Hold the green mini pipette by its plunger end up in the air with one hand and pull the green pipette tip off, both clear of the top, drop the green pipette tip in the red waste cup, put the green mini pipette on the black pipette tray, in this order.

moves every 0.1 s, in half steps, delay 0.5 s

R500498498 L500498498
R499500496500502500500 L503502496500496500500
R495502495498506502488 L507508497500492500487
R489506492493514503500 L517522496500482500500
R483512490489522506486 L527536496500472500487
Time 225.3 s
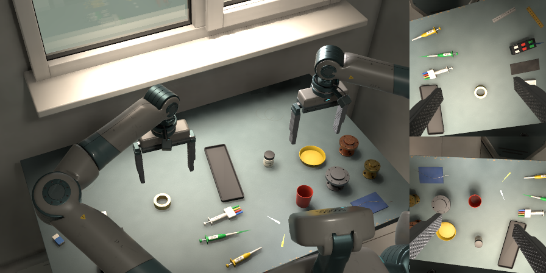C546 R584785534500600500405500469128e664732507 L478792503500600500405500469128e425737438

R478516487485530508500 L535548493500462500500
R474520484482536510487 L542556492500456500487
R470522484480538511500 L544560492500452500500
R468522481480540511486 L544562492500450500486
R468522483480540511500e503518507 L543562494500450500500
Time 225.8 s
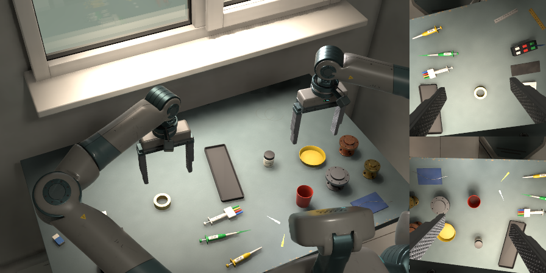C546 R583786533499600498404498474103e663733508 L480794503500600500407500463103e425737439

R468520483480540511486e503516505 L544562492500450500487
R468522483480540513500 L542564492502450500500e516512527
R468520483480540513486 L542564492502450498487e516512527
R468520483480542511500 L540564492502450498500
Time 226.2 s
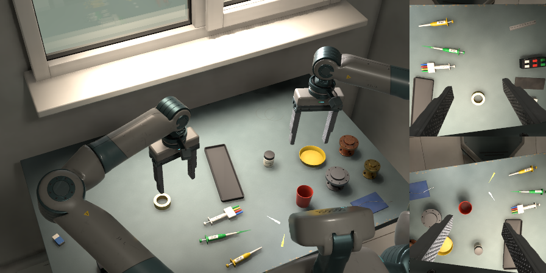C546 R579789531492599488401491494076e663736509 L487804502500600500419500441076e427739443

R468520483480542511489 L539564494500450498497
R466522485480540511500 L537566493500450500500
R466520485480540513500 L537566493500450500500
R466518487480540513500 L537566493500450500500
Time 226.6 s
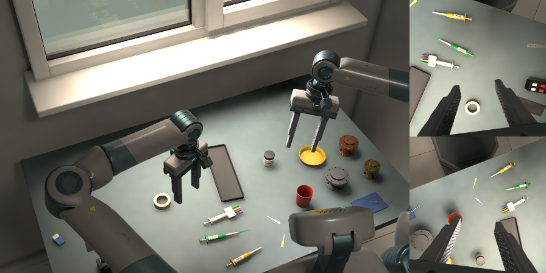C546 R574793529483597481402486516061e664738510 L493813501499600500437499422062e429741446

R467518487480540511500 L535566493500450498500
R467520487480540511500 L533568493500450498500
R466520487480540511500e514520498 L529568494502450500500e522528531
R466520487480540513500e517520496 L527568494502452500500e524528532
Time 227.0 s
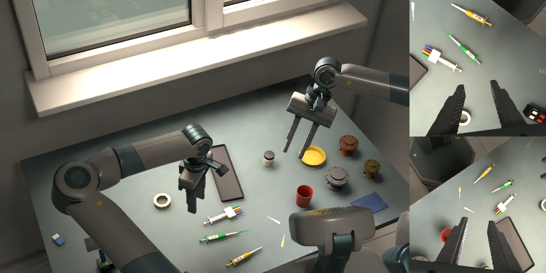C546 R568797526470592475411483543036e666742510 L500826500500600500466500406046e433744452

R467518487480540513500 L525564496502456500500e520528527
R469518489480540511500 L521554495500464500500e523508524
R469516489482536510500 L515542496500472498500e536470519
R475514490485530508500 L506522499500482500500e534452513
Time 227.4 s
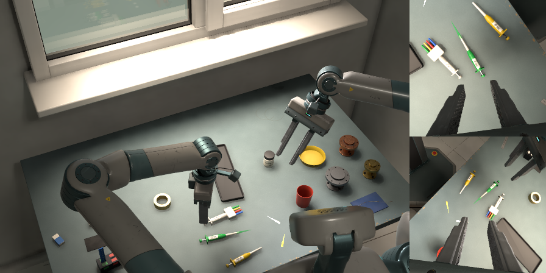C546 R562801524458587473425484565036e669746510 L506837500500600500495500400046e436749458

R483508491489522506500 Le525462508
R489504494493514505500
hold
L498500498
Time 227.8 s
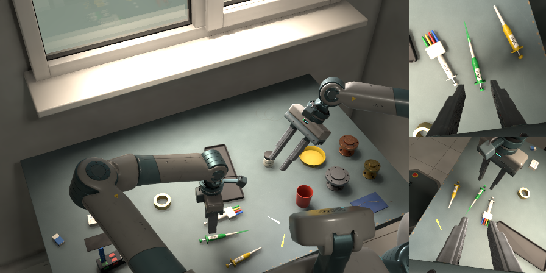C546 R557804523447581474441488580036e672748509 L510847499500600500518500402046e440752461

hold
hold
hold
hold
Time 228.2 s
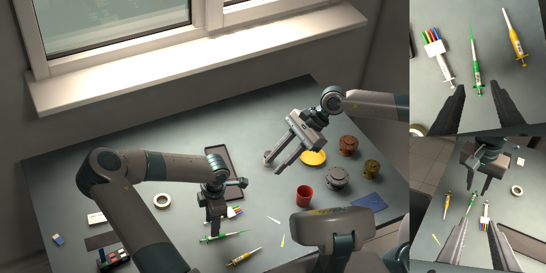C546 R554806522441577476454492589036e674750509 L511850499499600500525500403046e444745463

hold
R499498496 L499496496
R499496496
hold
R499496496
hold
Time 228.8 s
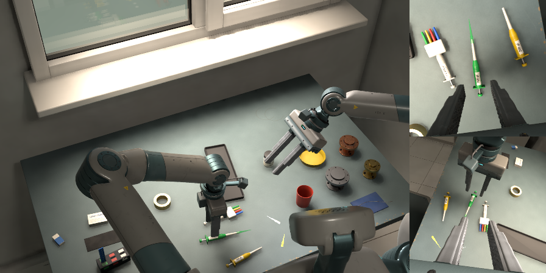C546 R554806522440576476455492589036e674750509 L511851499500600500525500403046e444745463

hold
L498506498502500498486e506492501
L498514498e512488504
L498530498e531476512
L498544498500500500500e546470521
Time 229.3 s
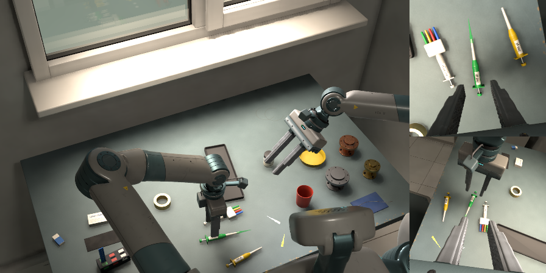C546 R554806522440576476455492589036e674750509 L511850499500600500525500403046e444745463

L496554497e563462527
L497556495e570466530
L496548497e565472528
L496538497e551480522
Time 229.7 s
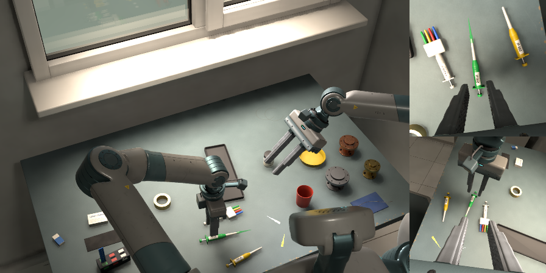C546 R554806522440576476455492589036e674750509 L511852499500600500525500403032e445744463

L496524497e536490515
L498514498e521496509
L500506498
hold
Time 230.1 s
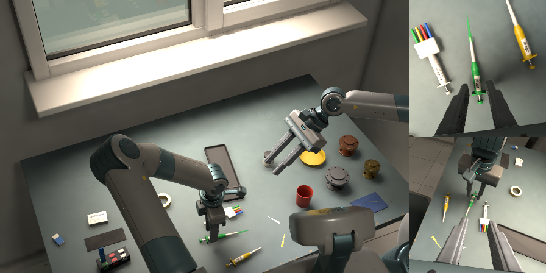C546 R554806522440576476455492589036e674750509 L510862499500600500525500403032e457736468

hold
L498498498500500500468
hold
hold
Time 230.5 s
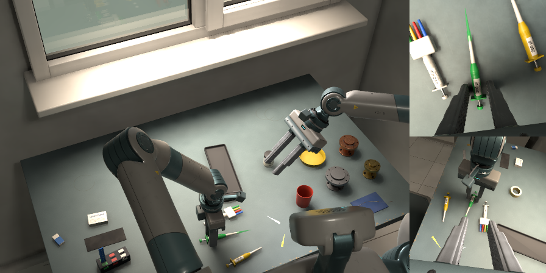C546 R554806522440576476455492589036e674750509 L510865499500600500525500403032e461734469

hold
hold
hold
R495502495500502500500 L500490498500500498500
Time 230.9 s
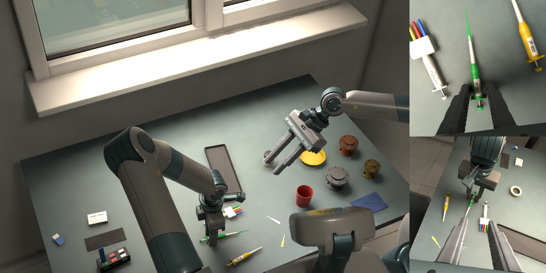C546 R554806522440576476455492589036e674750509 L510866499500600500525500403014e462734469

R489508494 L500480498503500496500e473506488
R479516491498506502500 L502464502503500490500e445510474
R469524489495510503500 L499450506504500484500e427510461
R462532486493514503500 L500438512506500475500e413508447
R456538486491516505500 L499430518509500467500
R452540483491518505500 L498430526509500463500
R452542483491518505500 L495434534510500461500
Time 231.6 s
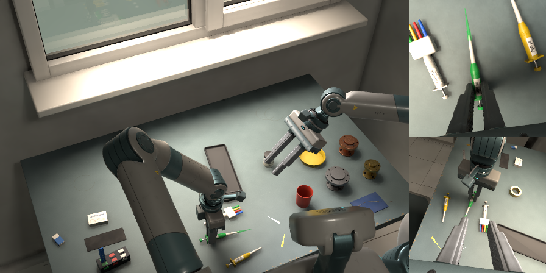C546 R553807522440576477456492589036e674750509 L510864499501600500525500403013e461734469

R454538485493516505500 L493442537509500463500
R461532488493514505500 L493452537509500467500
R469524489495510503500 L494464529508500475500
R481516491496508501500 L495476521507500483500
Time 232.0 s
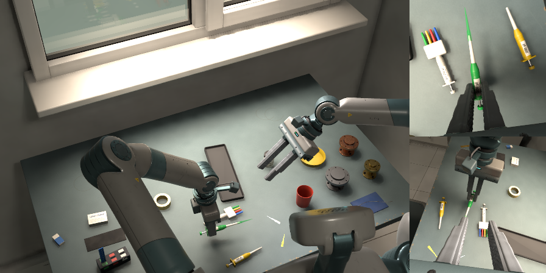C546 R546813520436574478463495593036e670752512 L510854501515599504525500403013e443735458

R491508495 L497486510504500488500
L499494504
hold
hold
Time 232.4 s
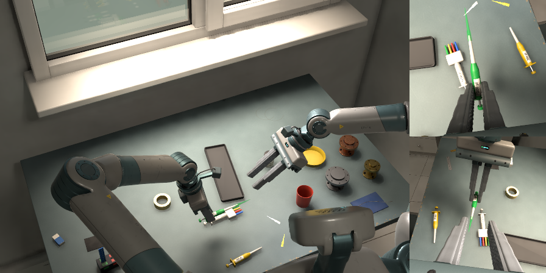C546 R539819518433571481472499596036e665753514 L509844508535593509525500403013e430743449

L500498498
hold
hold
hold
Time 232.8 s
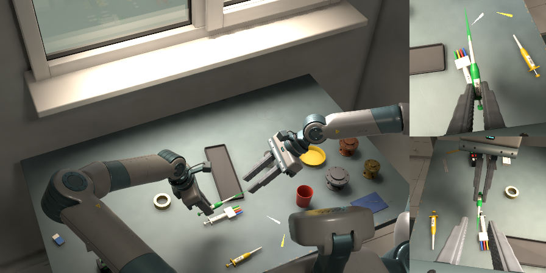C546 R537821517432571482474500597036e664753515 L509842510541590511525500403013e427746446

L502498498
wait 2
R494504497
R486510496
R475522492
R465532491
R459540488502500498500e447500521
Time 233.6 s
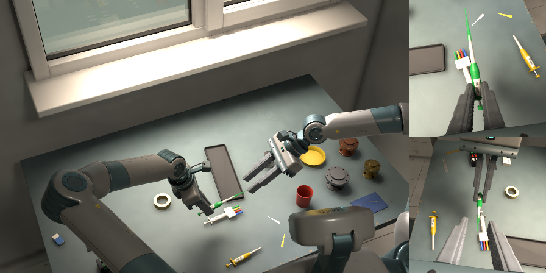C546 R537821517432571482474500597036e664753515 L509842510541590511525500403013e427746447

R455542488e445498520
R461538488
R469530489
R479520493
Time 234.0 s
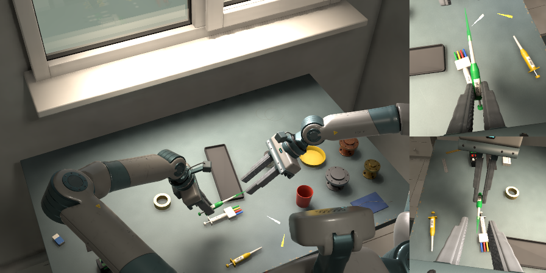C546 R534823517432571482474500597036e661754516 L509842510541590511525500403013e427745447

R489512494
hold
hold
R500500498
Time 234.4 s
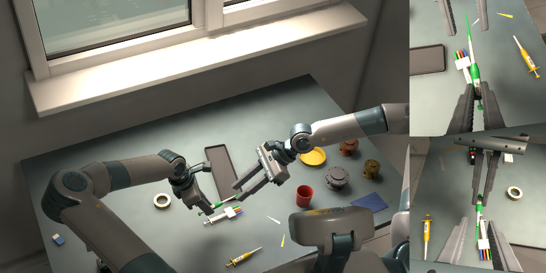C546 R528830515433572482474500597036e654753519 L509842510541590511525500403013e428746447

R500498498500500500464
hold
R500498498
hold
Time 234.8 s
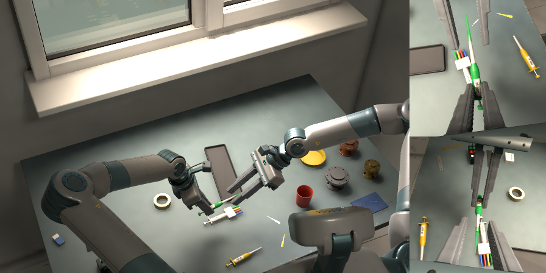C546 R525833514432572482474500597036e650754520 L509842510541590511525500403013e427746447

hold
hold
hold
hold
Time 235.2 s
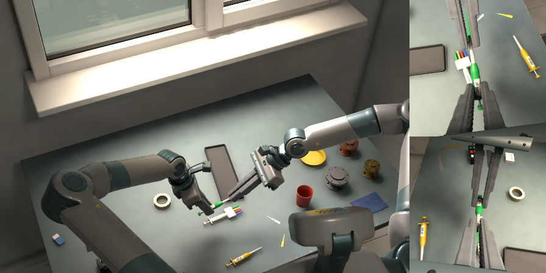C546 R525833514433572482474500597006e650754520 L509842510541590511525500403013e427746447

R502498498
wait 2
R504498499
R508496499
R516492502
R526486504
R535482507
R541478508
R535480507
R527484506
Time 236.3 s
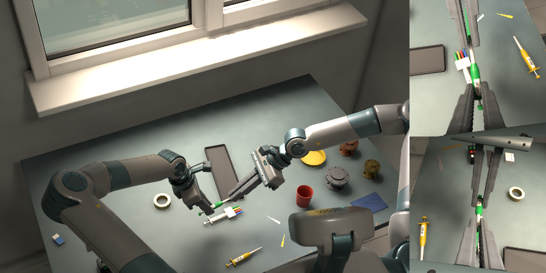C546 R526832515432571482474500597006e651754520 L509842510542590511525500403013e428745447

R516490502
hold
hold
hold
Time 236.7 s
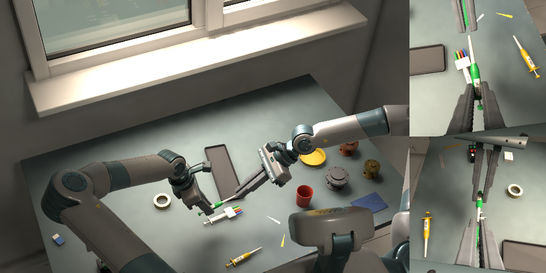C546 R532830516432572482475500597006e658755518 L509842510541590511525500403013e427746447

R512500502503500496500
R527502508503500490500
R554506518507500479500e508466489
R579508526509500467500
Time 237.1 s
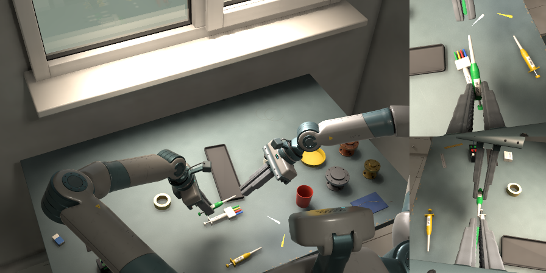C546 R534829517433572482474500597006e660755517 L509842510541590511525500403013e427746447

R598510532510500459500
R610512536511500453500
R616514539513500451500e498444484
R619516541513500449500e492444485
R620520539513500449500e493464491
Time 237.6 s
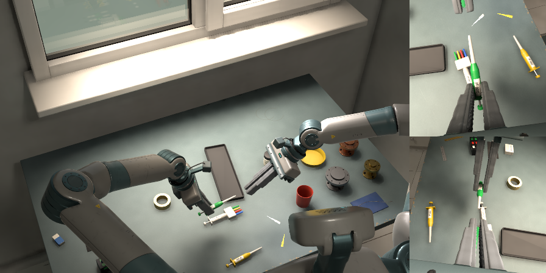C546 R539829519437576484474499597006e661753516 L509842510541590511525500403013e427746447

R618528539513500449500e494490499
R608542536513500451500e495518509
R596556534512500455500e481528518
R573568525511500463500
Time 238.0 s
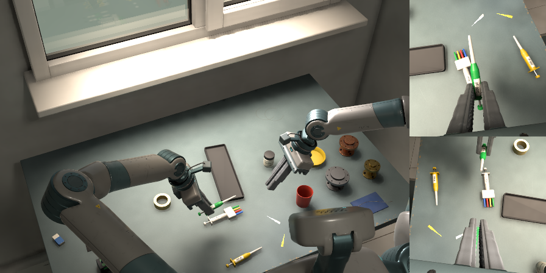C546 R560832526462592490474500597006e663742512 L509842510541590511525500403013e427745447

R550572515508500473500e476538523
R525560506e485544520
R512542502e494544515
R504522501e501530508
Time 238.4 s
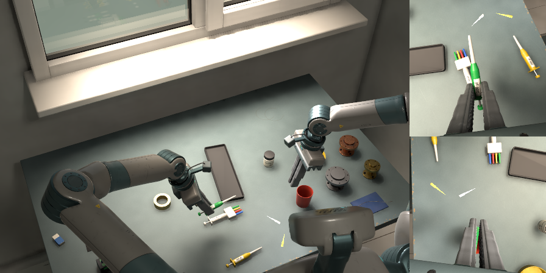C546 R578838532488599497474500597006e663742512 L509842510541590511525500403013e427746447

hold
hold
hold
hold
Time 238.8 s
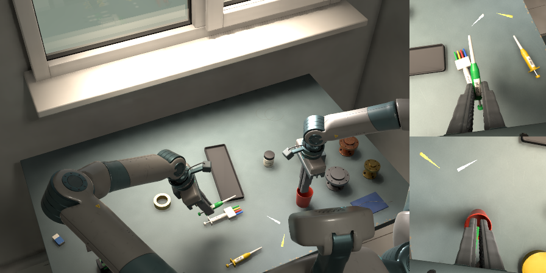C546 R585849535500600500474500597006e661748515 L509842510541590511525500403013e427746447

hold
R500498498500500500518
hold
hold
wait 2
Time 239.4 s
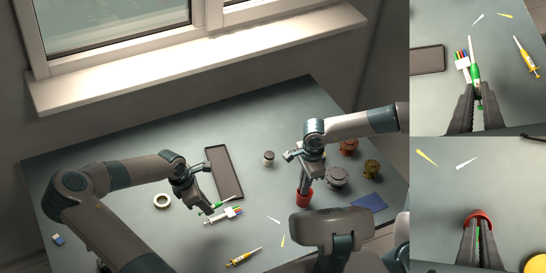C546 R585850535500600500474500597006e661750515 L509842510541590511525500403013e427746447

hold
R500488498 L502498502502504502500
R500474498500500500514 L503498508501510504500
R502450498 L507498521503520507500
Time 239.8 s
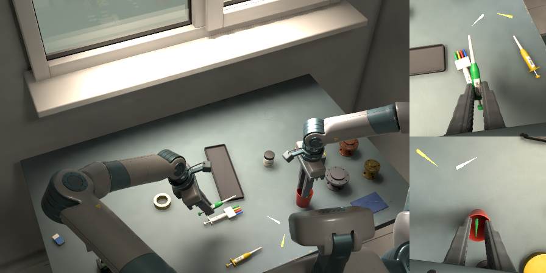C546 R585850535500600500474500597024e661750515 L509842510541590511525500403013e427746447

R507430497500500500512 L510496532505528509500
R514410498 L514496542507536509500
R521398497e524454473 L513496548508540511500e543514551
R525400497 L515498551508544511500e551514556
R527410498 L513496552508544513500e553518556
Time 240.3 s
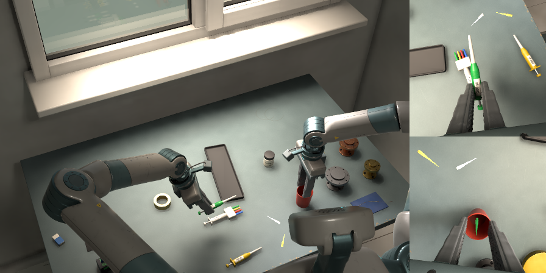C546 R585847535500600500474500597038e662749514 L509842511540591509520501402013e429746448

R523432497 L513498552508544513500e553520554
R518454499 L512500554508544513500e555522552
R510474497 L512500554508546511500e559520553
L512500554508546511500
